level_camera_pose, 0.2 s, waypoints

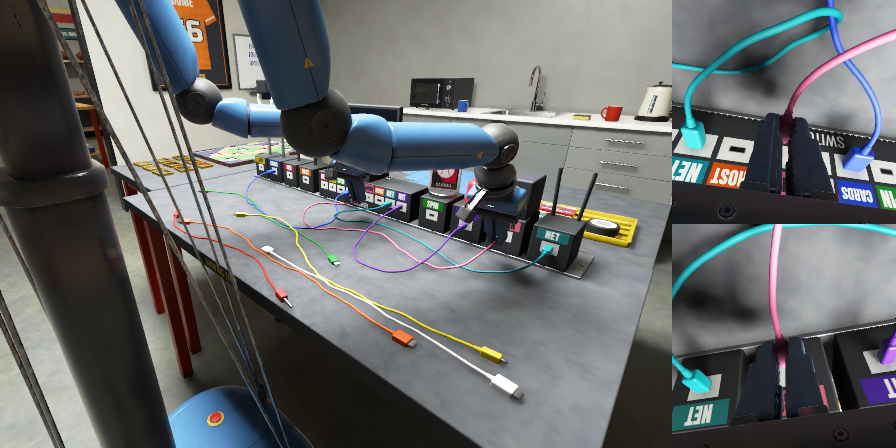R 337 312 667, 30 90 30, -71 0 71, 10. L 62 314 940, 25 93 26, -71 0 70, 10. Base. Camera 377, 0 39 92, 100 1 0
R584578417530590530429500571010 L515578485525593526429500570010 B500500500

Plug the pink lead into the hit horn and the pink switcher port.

R586578419530590530429500571000 L518579487528592528429500570000
